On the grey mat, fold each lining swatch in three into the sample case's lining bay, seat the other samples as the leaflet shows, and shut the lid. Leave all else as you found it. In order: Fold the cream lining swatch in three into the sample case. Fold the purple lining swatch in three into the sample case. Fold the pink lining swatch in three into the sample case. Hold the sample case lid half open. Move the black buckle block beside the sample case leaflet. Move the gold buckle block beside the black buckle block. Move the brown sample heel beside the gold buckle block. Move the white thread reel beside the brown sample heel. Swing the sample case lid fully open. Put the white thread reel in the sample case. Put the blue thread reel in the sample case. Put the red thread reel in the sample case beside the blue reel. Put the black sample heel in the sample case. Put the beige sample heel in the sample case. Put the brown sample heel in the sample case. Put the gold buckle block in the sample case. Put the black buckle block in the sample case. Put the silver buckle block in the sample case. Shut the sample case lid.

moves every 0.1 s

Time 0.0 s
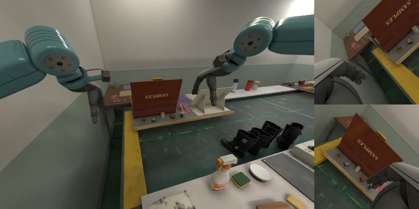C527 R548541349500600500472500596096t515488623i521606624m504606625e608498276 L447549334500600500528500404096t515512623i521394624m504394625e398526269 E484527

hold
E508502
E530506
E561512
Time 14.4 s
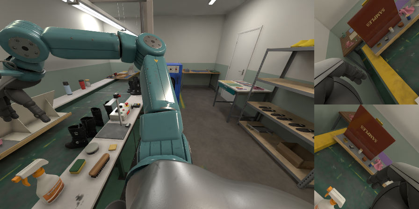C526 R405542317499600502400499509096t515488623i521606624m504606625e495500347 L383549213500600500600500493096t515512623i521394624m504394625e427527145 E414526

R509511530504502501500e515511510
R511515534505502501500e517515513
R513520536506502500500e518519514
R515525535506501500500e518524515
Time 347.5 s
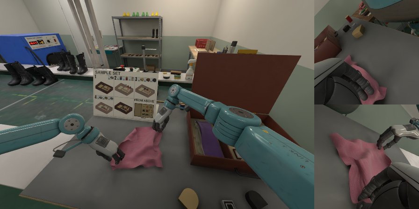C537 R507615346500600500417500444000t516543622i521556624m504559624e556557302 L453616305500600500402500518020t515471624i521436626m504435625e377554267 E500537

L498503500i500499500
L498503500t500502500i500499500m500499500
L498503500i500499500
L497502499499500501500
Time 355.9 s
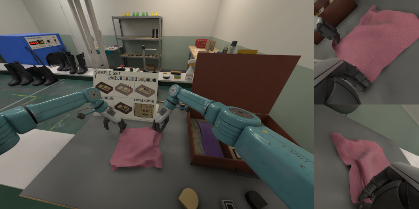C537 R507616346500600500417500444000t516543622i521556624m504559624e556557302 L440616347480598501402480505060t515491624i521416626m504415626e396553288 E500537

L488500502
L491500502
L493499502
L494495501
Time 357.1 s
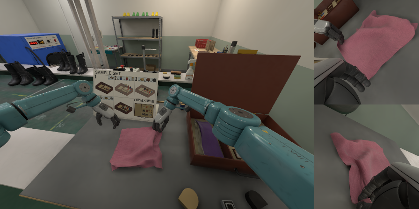C537 R507616346500600500417500444000t516543622i521556624m504559624e556557302 L434608347480598501402479504060t515491624i521416626m504415626e394550286 E500537

hold
hold
L505498496500500499500t500499500i500501500m500501500
L511496493
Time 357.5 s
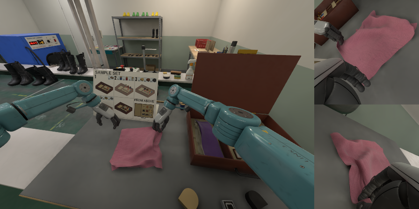C537 R507616346500600500417500444000t516543622i521556624m504559624e556557302 L434608347480598502402480505060t515491624i521416626m504415626e393550286 E500537

L513495491500500498500
L514495490t500499500i500501500m500501500e497496499
L516496490499501498500t500496500m500502499e497496497
L517496490499501498500t500499500
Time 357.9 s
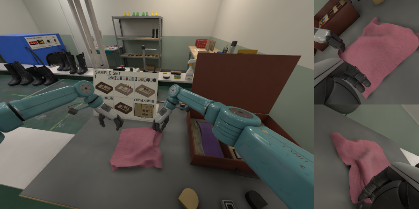C537 R507616346500600500417500444000t516543622i521556624m504559624e556557302 L441606342482598501402482506057t515489624i521417626m504417626e392548285 E500537

L518496489500500497500t500497500i500501500
L518496489500500497500t500499500i500502499m500501500
L518496489500501497500t500497500
L520496490500501497500t500499500i500501500m500501500
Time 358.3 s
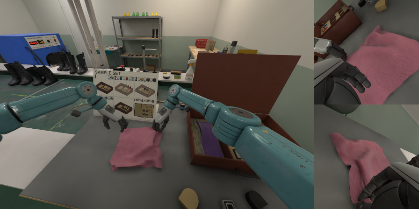C537 R507615346500600500417500444000t516543622i521556624m504559624e556557302 L449604338486599502401486507053t515487624i521419625m504418625e391549284 E500537

L521497489499501497500t500501500i500501500
L522498489499501497500t500501500m500502500
L523499491500501497500t500496500i500503500m500501500
L524499492500501497500t500499500i500501500m500502500e505499504
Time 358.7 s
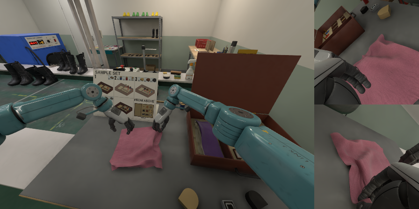C537 R507615346500600500417500444000t516543622i521556624m504559624e556557302 L458603333490600501401490508051t515486624i521420625m504420625e393549285 E500537

L525499492499500497500t500496500i500503500m500501500
L526500493499500497500t500501500i500500501
L528502494i500499500
L531503494500499498500t500501500i500499500
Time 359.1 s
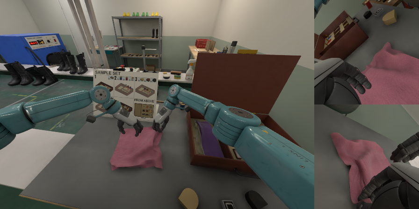C537 R507616346500600500417500444000t516543622i521556624m504559624e556557302 L470603330494600500401494508049t515485624i521421626m504421625e396550288 E500537

L532503493500499498500
L532504494500499498500e515501510
L531505494500499498500e515501509
L529506495500499497500e514503508
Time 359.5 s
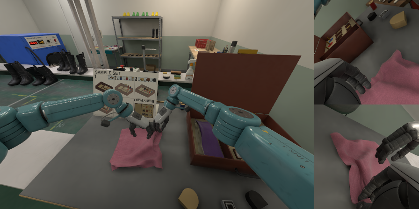C537 R507616346500600500417500444000t516543622i521556624m504559624e556557302 L484605328496600500400496507049t515485624i521421625m504421625e403551292 E500537

L524507495500499497500i500501500m500501500
L519508495500499498500
L513511496
L508514497
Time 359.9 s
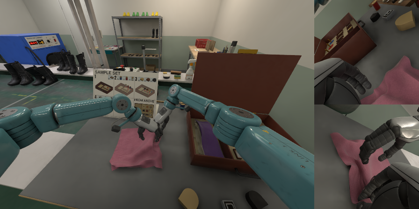C537 R507615346500600500417500444000t516543622i521556624m504559624e557557302 L493608326499600500400499506048t515485624i521421625m504422625e408553295 E500537

L505519497
L503521497
L503516496500500499500
L502510495
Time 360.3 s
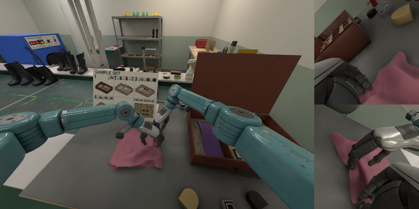C537 R507615346500600500417500444000t516543622i521556624m504559624e557557302 L494616324500600500400500505048t515485624i521422625m504422625e409557294 E500537

L502505491
L501502486m500499501
L501500483
L500500480
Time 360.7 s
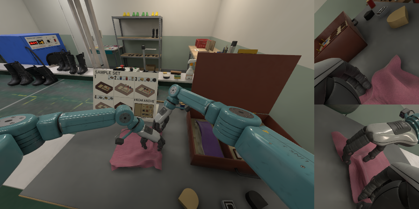C537 R507615346500600500417500444000t516543622i521556624m504559624e557557302 L495617319500600500400500505048t515485624i521422625m504422625e407558293 E500537

L499500476e491495496
L499500474
L498501472
L498501472t502501500
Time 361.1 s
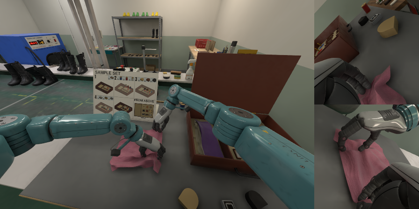C537 R507616346500600500417500444000t516543622i521556624m504559624e556557302 L495617308500600500400500505048t514484624i521422625m504422625e403557292 E500537

L498501473
L499500474
L499500476
L498500478
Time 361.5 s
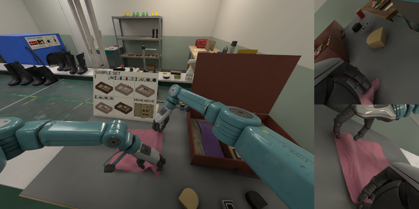C537 R507616346500600500417500444000t516543622i521556624m504559624e556557302 L494617297500600500400500505049t515485624i521422625m504422625e400557290 E500537

L499500480t500499500
L499500482
L499500486
L499500489e499498499
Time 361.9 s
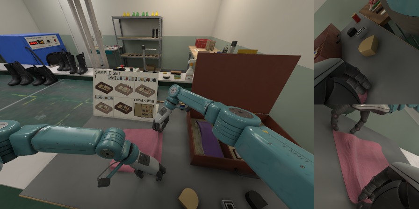C537 R507616346500600500417500444000t516543622i521556624m504559624e556557302 L494617289500600500400500505048t515485624i521422625m504422625e399559288 E500537

L500500493
L500500496
L499498499
L499495501
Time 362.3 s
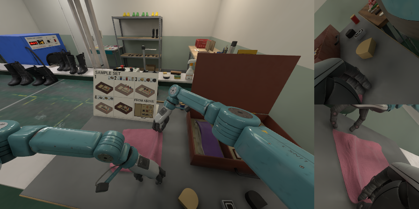C537 R507616347500600500417500444000t516543622i521556624m504559624e556557302 L493617287500600500400500505048t515485624i521422625m504422625e398558288 E500537

L499490502
L499488502
L499487503
L499486504
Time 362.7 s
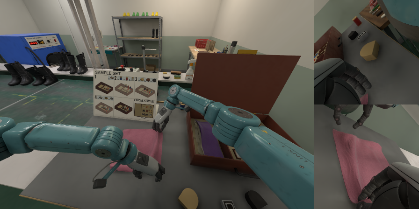C537 R507616347500600500417500444000t516543622i521556624m504559624e556557302 L493613288500600500400500505048t515485624i521422625m504422625e398555288 E500537

L499487504
L499489504
L500493503
hold
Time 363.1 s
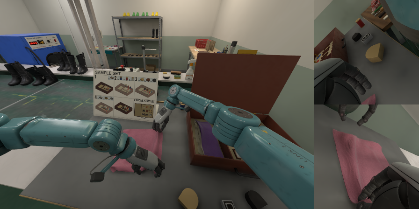C537 R507616347500600500417500444000t516543622i521556624m504559624e556557302 L493608290500600500400500505048t515485624i521422625m504422625e397553289 E500537

hold
hold
L495500504t500502500i500499500m500498500
L491500508500502500500t500503500i500497500m500497500
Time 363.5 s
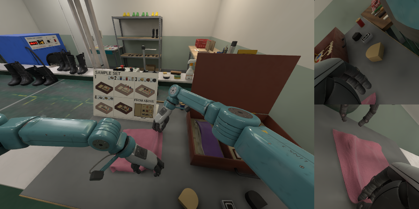C537 R507616347500600500417500444000t516543622i521556624m504559624e556557302 L491608291500600500400500506049t515485624i521421625m504421625e397553288 E500537

L488500510t500503500
L488500510500502500500
L488500511500503500500t500503500i500497500m500497500
L488501511500503500500m500498500
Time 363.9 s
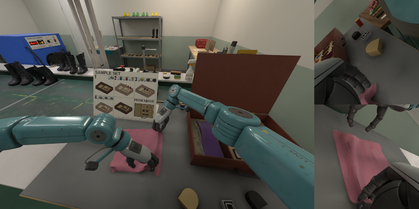C537 R507616347500600500417500444000t516543622i521556624m504559624e556557302 L486608295500600500400500510056t515488624i521418625m504418625e393552286 E500537

L488501511500503500500t500505500i500496500m500496500
L488501511500503501500t500502500i500498500m500498500
L489501511500504501500t500505500i500495500m500495500
L490501511500504500500t500502500i500498500m500498500
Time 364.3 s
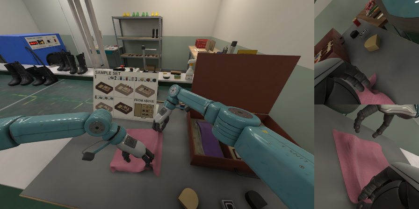C537 R507616347500600500417500444000t516543622i521556624m504559624e556557302 L481608300500600500401500515064t515493624i521413626m504414625e391552284 E500537

L491502510500504500500t500506500i500494500m500494500
L493502509500503500500t500502500i500498500m500498500
L496502509500503500500t500506500i500495500m500494500
L498504508500503500500
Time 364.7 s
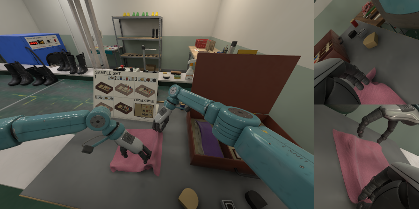C537 R507616347500600500417500444000t516543622i521556624m504559624e556557302 L478609304500600500402500520074t515497624i521409626m504409626e391553283 E500537

L499510506i500497500
L499515505e503503502
L500518505
L500516506
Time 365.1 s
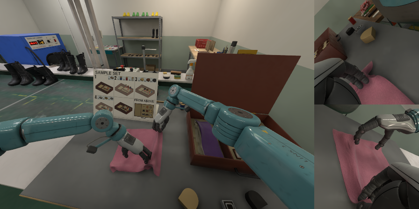C537 R507616347500600500417500444000t516543622i521556624m504559624e556557302 L478616306500600499402500521078t515500624i521407626m504407625e392554284 E500537

L501511507
L501504509
L502501512
L502500514
